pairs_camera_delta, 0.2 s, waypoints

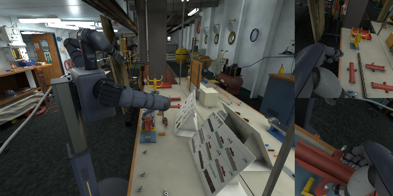R 8 207 1200, 4 96 28, -100 3 4, 38, tips 15 19 124, 21 73 125, 4 73 126, -13 74 121, -28 88 110. L -174 -317 1190, 74 51 44, 29 35 -89, 96, tips 15 12 123, 21 -106 124, 4 -106 125, -13 -107 122, -28 -104 102. Base. Camera 708, -3 -93 -37

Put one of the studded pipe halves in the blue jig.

R: position x=-4 y=+2 z=+1 rotation rx=-1.9 ry=-0.4 rz=-0.1 grip=-15 thumb thumb_x=+1 thumb_y=+29 thumb_z=-9 index index_x=+0 index_y=-16 index_z=-4 middle middle_x=+0 middle_y=-8 middle_z=-2 ring ring_x=+0 ring_y=-3 ring_z=+0 little little_x=+0 little_y=+1 little_z=+0 | L: position x=-2 y=+0 z=+0 | base forward=+0 left=+0 turn_left=+0.0
